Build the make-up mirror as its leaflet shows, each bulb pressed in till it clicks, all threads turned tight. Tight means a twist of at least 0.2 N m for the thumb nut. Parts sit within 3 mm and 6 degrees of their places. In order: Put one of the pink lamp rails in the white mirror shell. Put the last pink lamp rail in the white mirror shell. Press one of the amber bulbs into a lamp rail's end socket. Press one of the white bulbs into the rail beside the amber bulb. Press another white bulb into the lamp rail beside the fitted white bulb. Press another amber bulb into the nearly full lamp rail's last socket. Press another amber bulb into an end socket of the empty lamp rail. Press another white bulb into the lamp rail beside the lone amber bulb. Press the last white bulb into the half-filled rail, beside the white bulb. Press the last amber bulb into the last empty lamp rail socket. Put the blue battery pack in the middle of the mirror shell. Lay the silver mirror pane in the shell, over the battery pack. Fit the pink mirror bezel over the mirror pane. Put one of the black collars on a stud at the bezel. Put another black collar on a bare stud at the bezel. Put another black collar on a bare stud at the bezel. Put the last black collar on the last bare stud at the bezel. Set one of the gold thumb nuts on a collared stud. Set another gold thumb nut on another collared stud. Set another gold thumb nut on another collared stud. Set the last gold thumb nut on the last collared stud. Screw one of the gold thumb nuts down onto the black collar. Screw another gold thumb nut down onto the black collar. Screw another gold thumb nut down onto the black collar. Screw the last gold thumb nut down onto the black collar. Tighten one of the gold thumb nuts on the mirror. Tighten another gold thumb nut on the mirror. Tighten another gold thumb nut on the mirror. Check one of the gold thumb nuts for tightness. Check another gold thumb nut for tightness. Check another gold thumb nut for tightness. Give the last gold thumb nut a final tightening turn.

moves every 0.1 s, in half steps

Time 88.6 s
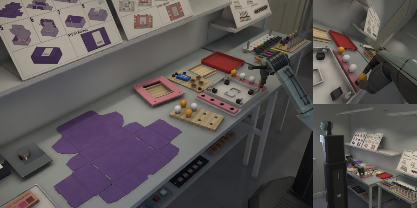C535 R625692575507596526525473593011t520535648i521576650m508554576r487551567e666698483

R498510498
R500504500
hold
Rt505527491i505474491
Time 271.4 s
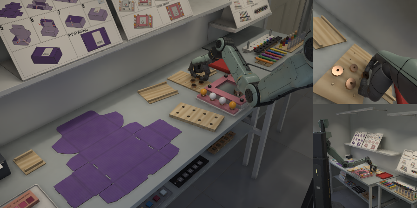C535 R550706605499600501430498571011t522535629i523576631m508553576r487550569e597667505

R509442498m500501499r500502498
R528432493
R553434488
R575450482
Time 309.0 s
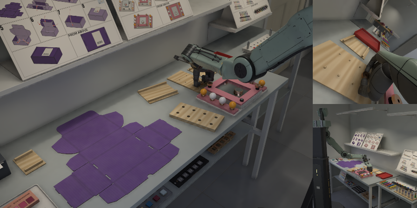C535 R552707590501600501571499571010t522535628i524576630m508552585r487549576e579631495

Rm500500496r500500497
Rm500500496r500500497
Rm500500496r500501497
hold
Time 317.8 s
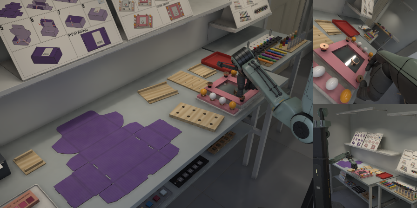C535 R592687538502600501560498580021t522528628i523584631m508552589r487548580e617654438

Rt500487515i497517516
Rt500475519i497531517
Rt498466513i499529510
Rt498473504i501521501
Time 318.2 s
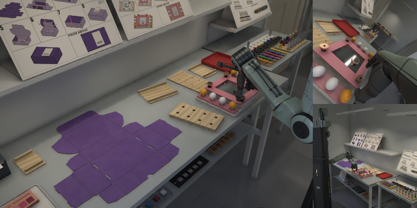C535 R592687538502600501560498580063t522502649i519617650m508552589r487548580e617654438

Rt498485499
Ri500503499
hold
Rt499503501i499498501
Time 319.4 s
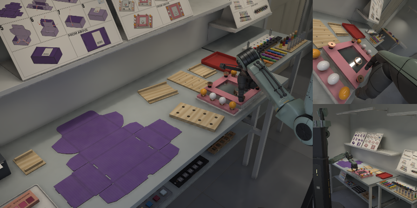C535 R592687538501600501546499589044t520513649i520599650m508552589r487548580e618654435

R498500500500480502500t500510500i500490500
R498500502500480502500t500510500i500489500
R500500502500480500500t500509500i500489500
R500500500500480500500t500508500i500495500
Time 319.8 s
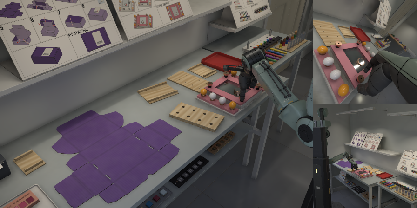C535 R591687538501600501531499595025t520525649i520586650m508552589r487548580e619654432

R500500500500482500500t500503500i500496500
R498500500500482500500t500503500
R498500500500482502500t500504499i500494499r500500499
R500500500500484502500t500501500i500499500r500500501
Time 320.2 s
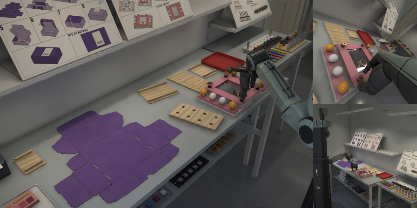C535 R591687538500600500518500598018t520530648i520582650m508552589r487548579e619653430

R500500500500486500500r500500501
R498500500500488500500t500499500
R500500500500492500500
R500500500500494502500
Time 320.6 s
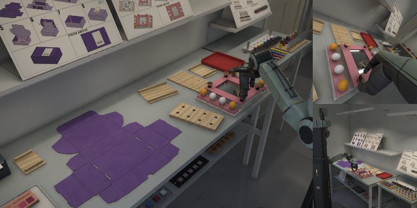C535 R591687538500600500510500600020t520529649i520583650m508552589r487548580e619653429

hold
hold
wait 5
R500506500
R500510498500500498500
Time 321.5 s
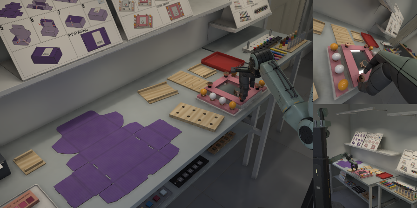C535 R591688538500600500509500600020t520529648i520583650m508552589r487548580e619653429

R501512496
R499510496
R500506492
R501500486
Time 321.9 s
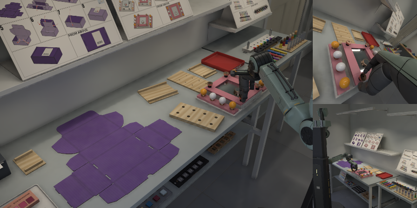C535 R591690537501600500509500600020t520529648i520583650m508552589r487548580e620653427

R509498487
R517500487
R518502483i500496499
R514502478
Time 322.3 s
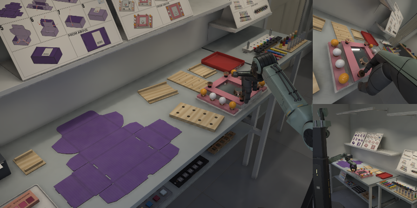C535 R593689534501600500509500600022t520529648i519587650m508552589r487548580e621652424

R507502477i501494499
R501502474i501493499
R491502474i501492499
R482502476
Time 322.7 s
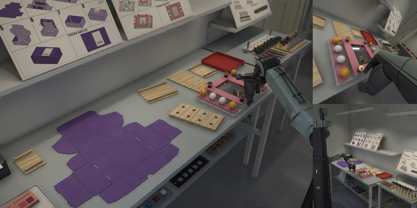C535 R595689529501600501510499600021t520529648i519585650m508552589r487548580e623651419

R474502485i501493499
R471502494
R469500504i500499500
R474500509i500503501
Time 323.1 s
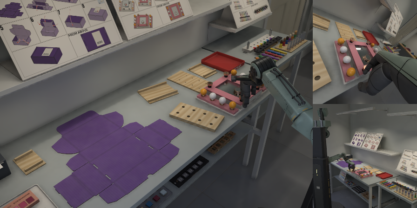C535 R589690527501600500509500600017t520529648i521578649m508552589r487548580e625651420

R481500515i499505501
R490500520
R495498526i499507501
R503498529i499509501
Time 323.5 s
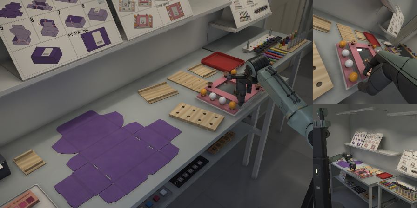C535 R586690531501600500509500600016t520529648i521577649m508552589r487548580e623652425

R511500527i498511501
R521500520i497511501
R526502511500500500500i497509501
R527502505
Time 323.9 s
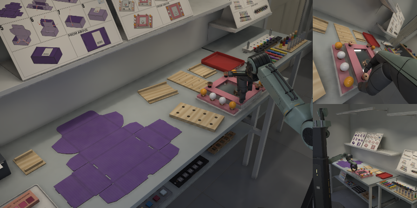C535 R589690535500600500508500600022t520529648i519588650m508552589r487548580e621653427

R523500498
R520500492i500497500
R517500485i501495500
R514500482i501494499
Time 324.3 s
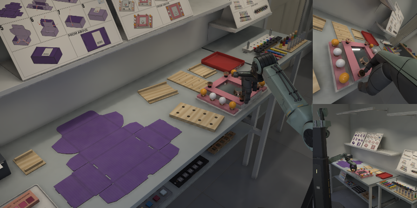C535 R593690534500600500509500600023t520529648i519589650m508552589r487548580e621652423

R508500477i501493499
R501500474i501492499
R490502476i501491499
R482502478i501491499
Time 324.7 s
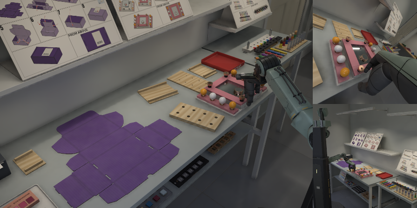C535 R595690529501600500509500600022t520529648i519586650m508552589r487548580e622651419

R474502485i501492499
R469500492
R467500502i500499500
R473500511i500503500
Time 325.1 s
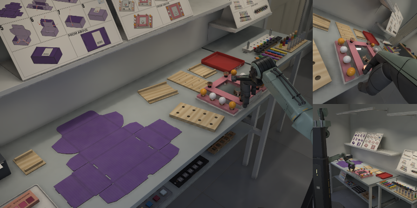C535 R589690527501600500509500600018t520529648i520579649m508552589r487548580e625651420

R482500517i499504501
R488500520i499506501
R495500524i499508502
R501502529i499510502
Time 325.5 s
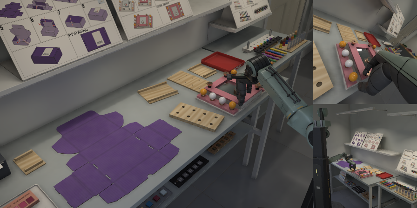C535 R586690531500600500508500600016t520529648i521576649m508552589r487548580e623652424

R511502527i498512502
R521502520i497512501
R526502511i497509501
R526502503
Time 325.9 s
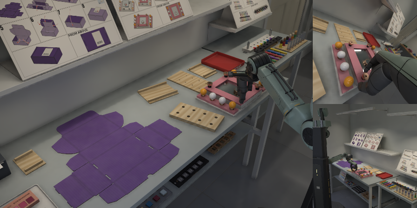C535 R589690535500600500508500600023t520529648i519589650m508552589r487548580e621653427

R523500496i499500500
R522500492i500496499
R519500487i501494499
R514500482i501494499
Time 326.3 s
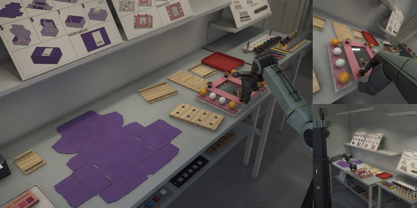C535 R594690534500600500509500600022t520529648i519588650m508552589r487548580e621652423

R507500477i501494499
R499500475i501493499
R490502476i501493499
R484502479i501492499
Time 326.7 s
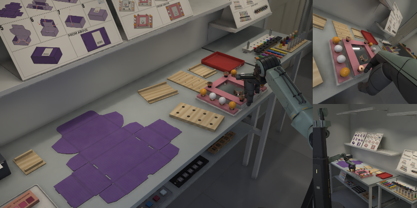C535 R595690529501600500509500600021t520529648i519586650m508552589r487548580e623651419

R474500485i501493500
R471500492
R469500502i500500501
R473500511i500503500
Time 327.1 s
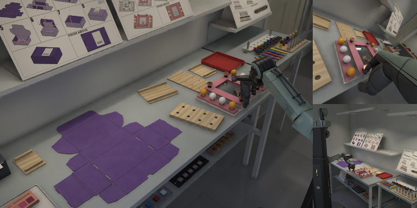C535 R589690527501600500509500600018t520529648i521579650m508552589r487548580e625651419

R480500519i499504500
R488500522i499506500
R495500526i499508501
R503500527i498511502
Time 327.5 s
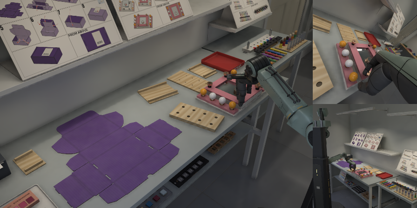C535 R586690531500600500508500600016t520529648i521576648m508552589r487548580e623652424

R512500525i498512502
R521500520i497513502
R528502514i497512501
R525502507
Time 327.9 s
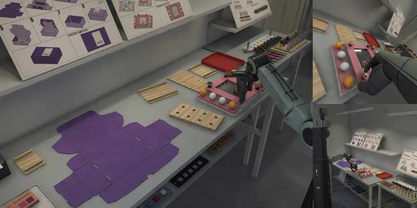C535 R589690535500600500508500600023t520529648i519589650m508552589r487548580e621653427

R515496509i500499500
R506488513i501494500
R502486513i501493500
R500488508
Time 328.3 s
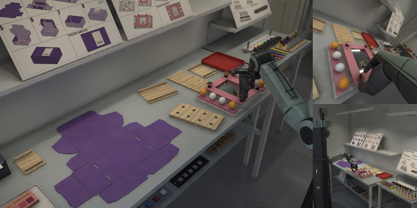C535 R591688538500600500509500600021t520529648i520585650m508552589r487548580e619653428

hold
R500496500
hold
hold
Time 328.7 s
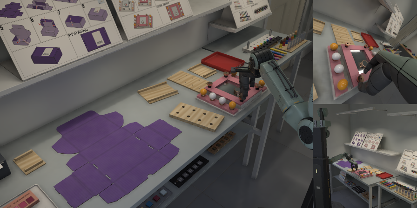C535 R591687538500600500509500600020t520529648i520583650m508552589r487548580e619653429

hold
hold
hold
R500508500
R498514498
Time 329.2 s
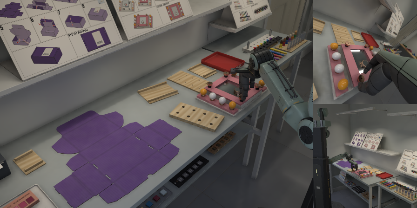C535 R591688538500600500509500600020t520529648i520583650m508552589r487548580e619653429

R499514496
R499510496
R500506492
R501502486
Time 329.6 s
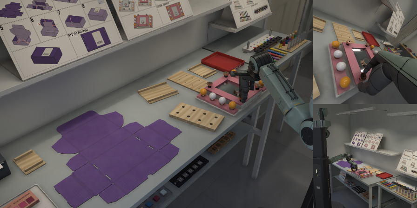C535 R591690536500600500509500600020t520529648i520584650m508552589r487548580e620653427

R509500487
R517500487
R518500483
R514502480i500495499
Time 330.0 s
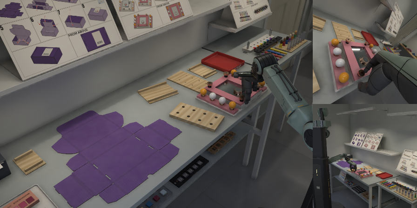C535 R594690534500600500509500600022t520529648i519588651m508552589r487548580e621652424

R509502475
R501502472i501493498
R491500474i501492498
R482502478i501491498
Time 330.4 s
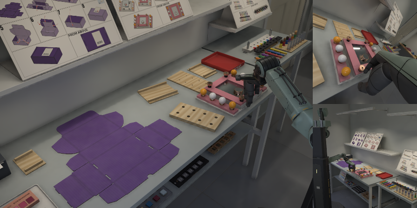C535 R594690528501600500509500600020t520529648i520584649m508552589r487548580e623651419

R476500485i500496500
R469500492
R469500504
R475500512
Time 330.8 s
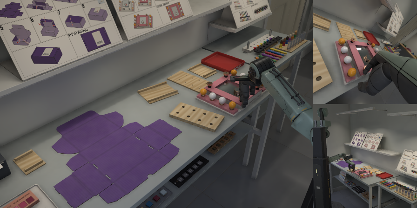C535 R588690527501600500509500600017t520529648i521578649m508552589r487548580e625651420

R480500517i500503500
R488500520i499504501
R495500526i499507501
R503500527i498509502
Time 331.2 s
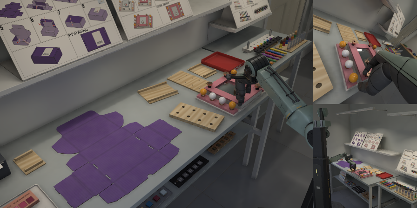C535 R585690532500600500508500600016t520529648i521577649m508552589r487548580e623652425

R512500525i498511502
R521500520i498511502
R528502514i498511501
R530502504i498506501
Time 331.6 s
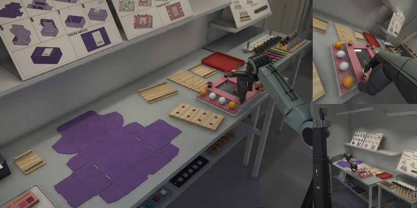C535 R589690536500600500508500600022t520529648i519588650m508552589r487548580e621653427

R525500497
R520500492i500497500
R517500487i501494499
R514500482
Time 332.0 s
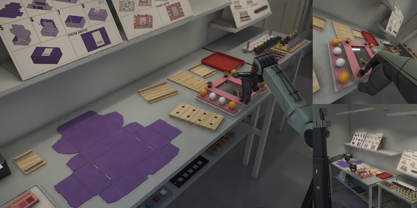C535 R594690534500600500509500600022t520529648i519588651m508552589r487548580e621652424

R508500477i501494499
R501500474i501493499
R490500476i501493499
R482502476i501492499
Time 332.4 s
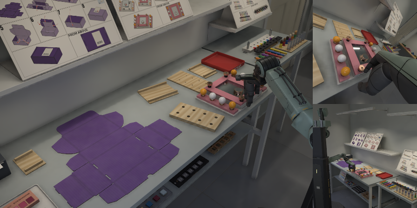C535 R594690529500600500509500600021t520529648i520585650m508552589r487548580e623651419

R474502485i501492499
R469502492i501495499
R467502502
R473500511i500503500
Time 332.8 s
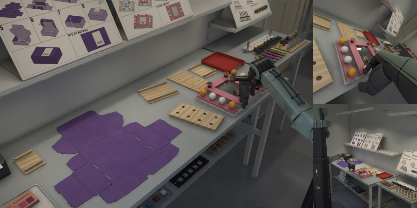C535 R588691527501600500509500600018t520529648i521579649m508552589r487548580e625651419

R480498517i499504501
R488500522i499505501
R495500526i499507501
R503500527i498509502
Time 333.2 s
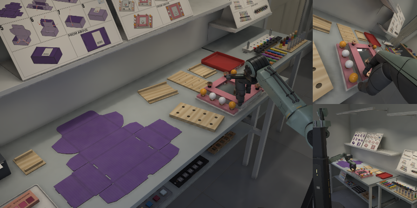C535 R585690532500600500508500600017t520529648i521578649m508552589r487548580e623652425

R512500525i498510502
R521500520i498510502
R526502513i498509501
R527502507i498504500
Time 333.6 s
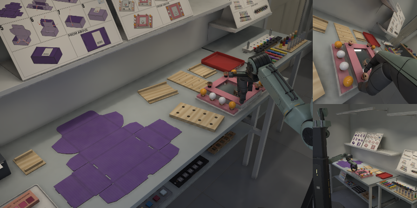C535 R589691536500600500508500600022t520529648i519589651m508552589r487548580e621653427

R517494509i499499500
R506488513i501496499
R502486513i501495499
R500486508
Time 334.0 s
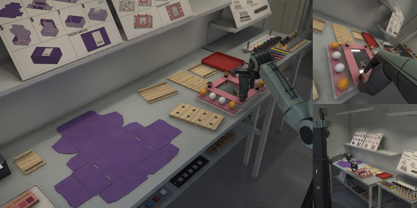C535 R591688538500600500509500600021t520529648i520585650m508552589r487548580e619653428

R500490502i500498500
R500494500
hold
hold
hold
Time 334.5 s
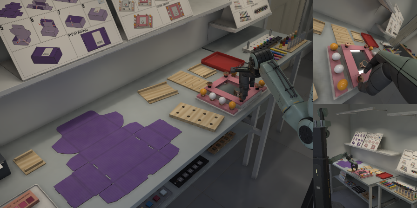C535 R591687538500600500509500600020t520529648i520584650m508552589r487548580e619653429

hold
hold
R498510498
R498516498
R498516498
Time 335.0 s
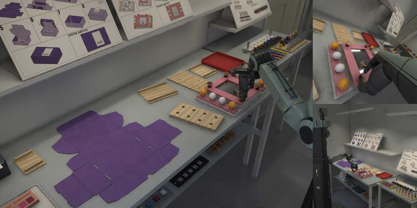C535 R591689538500600500509500600020t520529648i520584650m508552589r487548580e619653429

R499512496
R500506490
R502502488
R509500487
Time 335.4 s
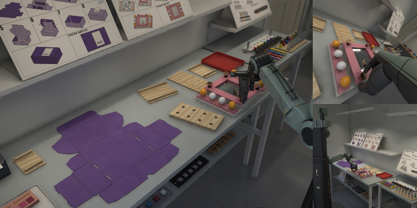C535 R591690536500600500509500600021t520529648i520584650m508552589r487548580e620653427

R517500487
R520500483
R514500478i500495499
R507500475
